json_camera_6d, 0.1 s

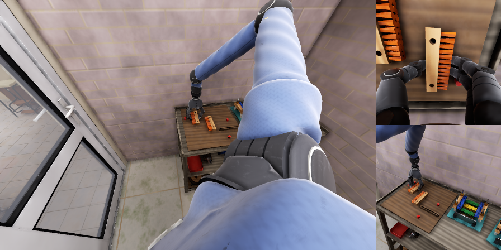R 59 -69 1058, 0 71 71, -99 7 -7, 51, tips 0 -37 176, 15 36 178, -15 36 178. Base. Head -46 44. Camera 734, 0 -71 -71
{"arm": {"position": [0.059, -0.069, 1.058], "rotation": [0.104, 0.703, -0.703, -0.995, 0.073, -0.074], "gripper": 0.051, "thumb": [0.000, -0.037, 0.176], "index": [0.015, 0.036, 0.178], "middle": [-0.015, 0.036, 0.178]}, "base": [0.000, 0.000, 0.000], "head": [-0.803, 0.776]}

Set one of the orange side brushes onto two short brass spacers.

{"arm": {"position": [0.059, -0.073, 1.054], "rotation": [0.104, 0.703, -0.703, -0.995, 0.072, -0.074], "gripper": 0.036, "thumb": [0.000, -0.024, 0.173], "index": [0.015, 0.025, 0.176], "middle": [-0.015, 0.024, 0.176]}, "base": [0.000, 0.000, 0.000], "head": [-0.803, 0.776]}
